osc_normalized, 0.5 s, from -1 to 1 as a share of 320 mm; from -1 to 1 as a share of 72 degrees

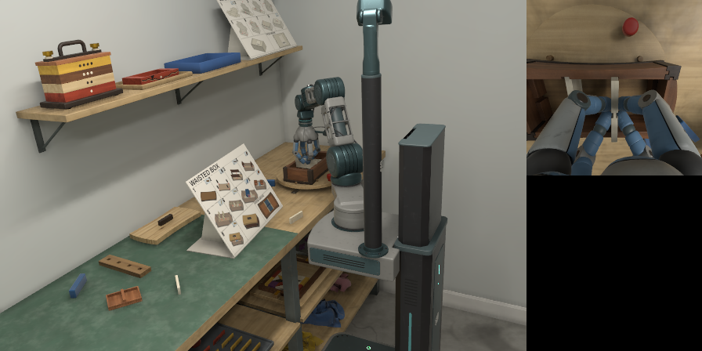R 440 -420 108, 2 2 -100, 71 70 3, 12, tips 0 -15 156, 16 0 156, 0 16 156, -15 0 156. Base. Camera -485 1410 817, 50 -79 -35, -86 -51 -9

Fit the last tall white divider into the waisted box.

[0.001, 0.000, -0.038, 0.000, 0.000, 0.000, 1.00, 0.000, -0.004, 0.003, 0.000, 0.000, 0.000, 0.000, 0.000, 0.000, 0.000, 0.000, 0.000, 0.000, 0.000, 0.000]
